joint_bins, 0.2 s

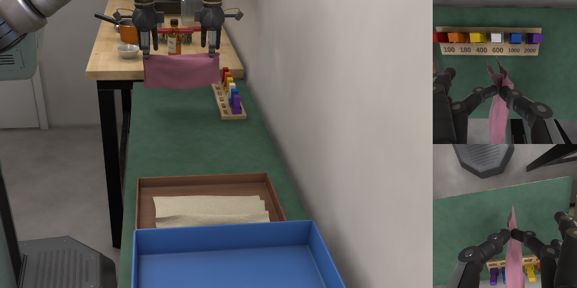R joints 121 0 -102 100 -72 28 112, 427 88 179, 0 0 -100, 19 98 0, 0, tips 0 -1 144, 23 78 145, 0 16 146, -23 78 145. L joints 120 2 -124 67 -72 39 -127, 627 54 185, 2 0 -100, -17 -99 0, 0, tips 0 0 143, 23 -78 145, 0 -17 145, -23 -87 141. Torso joints 712. Base. Camera 302 -1351 664, 21 85 -49, 97 -23 3

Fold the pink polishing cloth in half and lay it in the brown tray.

128 127 128 127 128 128 129 0 128 128 128 128 128 128 128 128 128 128 128 128 128 130 129 130 128 127 129 0 128 128 128 128 128 128 128 128 128 128 128 128 128 135 94 114
